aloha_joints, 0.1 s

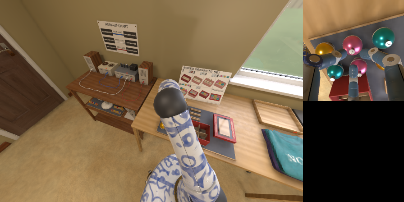R joints -58 42 -42 98 35 55 47, 481 231 111, -2 1 -100, 71 -71 -2, 29, tips 0 -22 147, 19 11 147, -19 11 146. Torso joints 499. Base. Camera 13 179 760, 61 24 -75, 36 -93 0
[-1.021, 0.735, -0.742, 1.712, 0.613, 0.956, 0.814, 0.20, 0.000, -0.022, 0.147, 0.019, 0.011, 0.147, -0.019, 0.011, 0.146, 0.499, 0.000, 0.000, 0.000]

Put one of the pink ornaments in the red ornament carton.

[-1.020, 0.736, -0.738, 1.719, 0.617, 0.947, 0.812, 0.20, 0.000, -0.022, 0.147, 0.019, 0.011, 0.147, -0.020, 0.011, 0.146, 0.499, 0.000, 0.000, 0.000]
